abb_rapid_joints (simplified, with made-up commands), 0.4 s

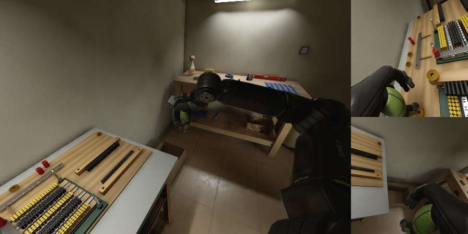R joints 108 69 -91 119 75 -77 51, 467 -284 262, -1 0 -100, 100 0 -1, 30, tips 15 24 124, 24 69 125, 6 69 125, -10 40 66, -21 39 59. L joints 100 79 -108 72 118 -52 -41, 493 525 130, -1 -1 -100, -91 41 1, 31, tips 15 -24 124, 24 -70 125, 6 -70 125, -10 -40 66, -21 -39 59. Torso joints 450. Base. Camera 100 -44 590, 73 -42 -54, -50 -87 0
T_ROB_R: MoveAbsJ [108.2,69.2,-91.1,118.6,75.1,-77.2,51.2], v10, fine, tool0;
T_ROB_R: g_MoveTo 29.9;
T_ROB_R: Set_thumb [15.0,24.1,124.2];
T_ROB_R: Set_index [23.8,68.9,125.0];
T_ROB_R: Set_middle [6.4,69.2,125.4];
T_ROB_R: Set_ring [-9.6,40.2,66.3];
T_ROB_R: Set_little [-21.3,38.8,59.2];
T_ROB_L: MoveAbsJ [99.6,79.0,-108.3,72.4,118.4,-52.4,-40.8], v10, fine, tool0;
T_ROB_L: g_MoveTo 31.4;
T_ROB_L: Set_thumb [15.0,-23.7,124.3];
T_ROB_L: Set_index [24.3,-70.3,125.4];
T_ROB_L: Set_middle [6.4,-69.9,125.1];
T_ROB_L: Set_ring [-10.2,-39.9,65.8];
T_ROB_L: Set_little [-21.2,-39.3,59.1];
Set_torso [450.2];
Set_base [0.0,0.0,0.0];

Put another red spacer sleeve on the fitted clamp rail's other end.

T_ROB_R: MoveAbsJ [108.2,69.2,-91.0,118.5,75.2,-77.3,51.1], v10, fine, tool0;
T_ROB_R: g_MoveTo 30.1;
T_ROB_R: Set_thumb [15.5,24.6,124.1];
T_ROB_R: Set_index [23.7,69.0,125.0];
T_ROB_R: Set_middle [6.4,69.3,125.3];
T_ROB_R: Set_ring [-9.7,40.2,66.5];
T_ROB_R: Set_little [-21.1,38.7,59.2];
T_ROB_L: MoveAbsJ [89.9,77.8,-108.7,54.4,135.2,-53.8,-63.8], v300, fine, tool0;
T_ROB_L: g_MoveTo 31.3;
T_ROB_L: Set_thumb [15.4,-23.0,124.3];
T_ROB_L: Set_index [24.3,-71.1,125.4];
T_ROB_L: Set_middle [6.4,-70.4,125.1];
T_ROB_L: Set_ring [-10.3,-39.8,65.8];
T_ROB_L: Set_little [-21.5,-39.3,58.5];
